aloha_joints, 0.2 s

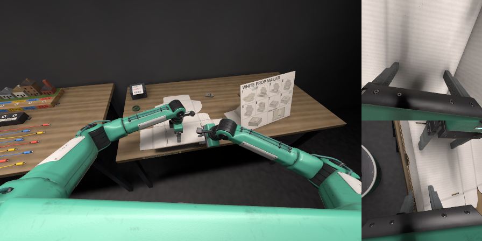R joints 41 42 -64 117 48 -68 -39, 514 -99 54, 30 38 -88, 90 19 39, 30. L joints 57 19 -75 86 58 -91 -16, 580 38 15, 0 0 -100, -98 -20 0, 104. Torso joints 676. Base. Camera 129 2 663, 65 2 -76, 3 -100 0
[0.990, 0.325, -1.304, 1.501, 1.019, -1.588, -0.272, 0.95, 0.721, 0.734, -1.123, 2.047, 0.836, -1.191, -0.683, 0.27, 0.676, 0.000, 0.000, 0.000]

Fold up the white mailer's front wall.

[0.982, 0.323, -1.312, 1.489, 1.012, -1.574, -0.282, 0.95, 0.825, 0.642, -1.126, 1.864, 1.125, -1.374, -0.741, 0.22, 0.675, 0.000, 0.000, 0.000]
